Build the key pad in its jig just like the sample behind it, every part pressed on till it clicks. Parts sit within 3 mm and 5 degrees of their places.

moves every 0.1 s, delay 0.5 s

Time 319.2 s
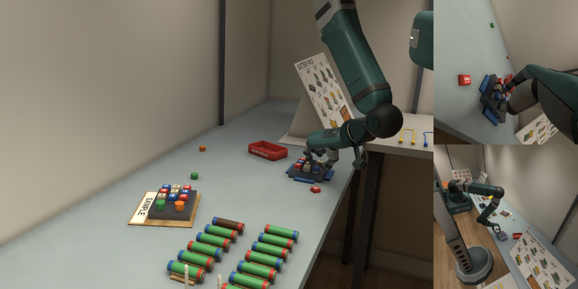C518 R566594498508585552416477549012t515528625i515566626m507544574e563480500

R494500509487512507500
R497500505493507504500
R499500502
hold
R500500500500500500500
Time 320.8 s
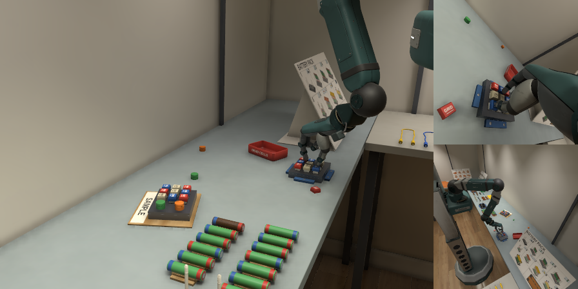C518 R563593502503597524435483574010t514530624i515567626m507544574e565465501

R498502502t505487504
R498494501t506484504
R499494499t505485504
Rt503490502
Rt499502500
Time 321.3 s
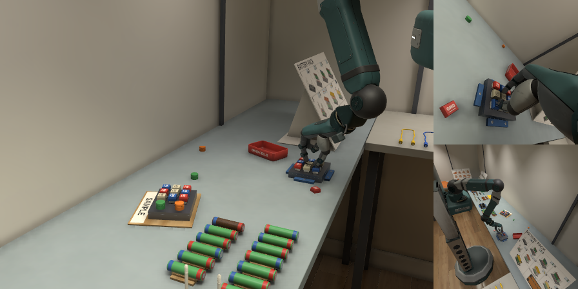C518 R563594502503597524435484574004t513536622i515567626m507544574e565466501

Rt497507498
Rt497507498
Rt498504499
R500497500
R500491500e500491500
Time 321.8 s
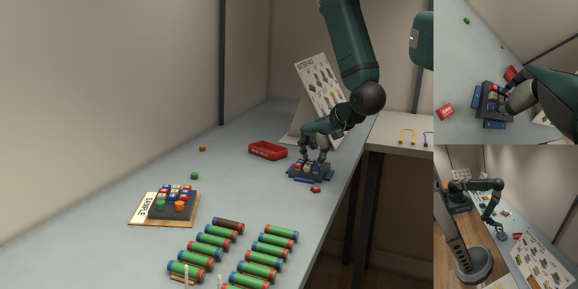C518 R563592502502597524435483574021t518519626i515567626m506544574e565464501

R500484500e500484500
R500480500e500480500
R500480500e500481500
R500486500e500486501
R500494500
